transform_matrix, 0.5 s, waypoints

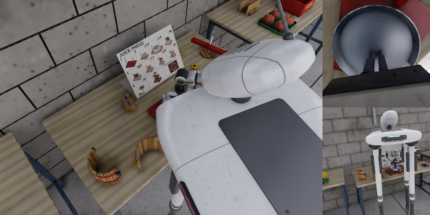R 594 -85 783, -1 -1 -100, -53 -84 2, 12. Base. Camera -71 312 1806, 54 -23 -81, -39 -92 0
matrix: 0.845 -0.535 -0.007 0.594 -0.535 -0.845 -0.013 -0.085 0.001 0.015 -1.000 0.783; gripper: 0.012
base: 0.000 0.000 0.000

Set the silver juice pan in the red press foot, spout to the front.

matrix: 0.845 -0.534 -0.007 0.596 -0.535 -0.845 -0.014 -0.083 0.001 0.016 -1.000 0.772; gripper: 0.000
